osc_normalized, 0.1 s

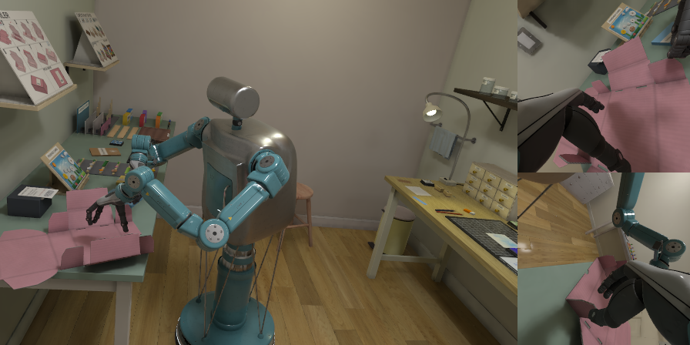R 447 -117 896, 41 7 -91, 0 100 8, 32, tips 15 22 124, 21 69 125, 4 69 125. L 573 40 889, 0 -1 -100, -69 72 -1, 96, tips 15 12 123, 21 -102 125, 4 -106 125. Base. Camera 912 1225 1570, -57 -74 -34, -81 56 16

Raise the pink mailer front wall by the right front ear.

[0.003, 0.000, -0.016, 0.000, -0.038, -0.007, 0.52, -0.007, -0.060, 0.019, 0.000, 0.041, 0.012, 0.000, 0.022, 0.013, 0.009, -0.009, -0.055, 0.015, -0.006, 0.010, -1.00, 0.000, 0.000, 0.000, 0.000, 0.000, 0.000, 0.000, 0.000, 0.000, 0.000, 0.000, 0.000]
